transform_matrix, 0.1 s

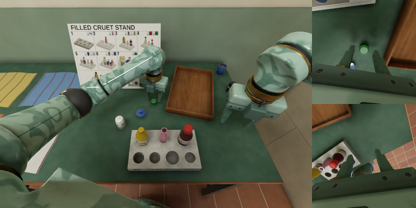R 429 -128 978, 0 1 -100, 1 -100 -1, 55. L 545 172 845, -1 0 -100, 1 -100 0, 46. Base. Head 19 52. Camera 150 25 1333, 58 20 -79, 33 -94 0
right matrix: 1.000 0.008 0.001 0.429 0.008 -1.000 0.005 -0.128 0.001 -0.005 -1.000 0.978; gripper: 0.055
left matrix: 1.000 0.010 -0.007 0.545 0.010 -1.000 0.002 0.172 -0.007 -0.002 -1.000 0.845; gripper: 0.046
base: 0.000 0.000 0.000
head: 0.334 0.906

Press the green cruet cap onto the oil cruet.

right matrix: 1.000 0.008 0.000 0.429 0.008 -1.000 0.004 -0.128 0.000 -0.004 -1.000 0.978
left matrix: 1.000 0.011 0.001 0.546 0.011 -1.000 0.004 0.172 0.001 -0.004 -1.000 0.830; gripper: 0.042
